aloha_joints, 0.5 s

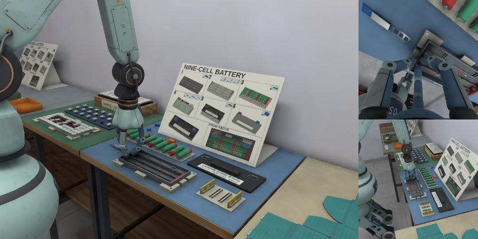R joints 0 29 133 12 12 75, 324 12 34, -2 5 -100, 5 -100 -5, 14, tips 0 -15 147, 13 7 147, -13 7 147. Torso joints 274. Base. Camera -168 -658 442, 69 63 -34, 68 -73 2
[-0.002, 0.498, 2.316, 0.214, 0.213, 1.310, 0.10, 0.000, -0.015, 0.147, 0.013, 0.007, 0.147, -0.013, 0.007, 0.147, 0.274, 0.000, 0.000, 0.000]

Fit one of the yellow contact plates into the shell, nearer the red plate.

[0.010, 0.472, 2.319, 0.201, 0.236, 1.312, 0.13, 0.000, -0.018, 0.146, 0.016, 0.009, 0.146, -0.015, 0.009, 0.146, 0.274, 0.000, 0.000, 0.000]
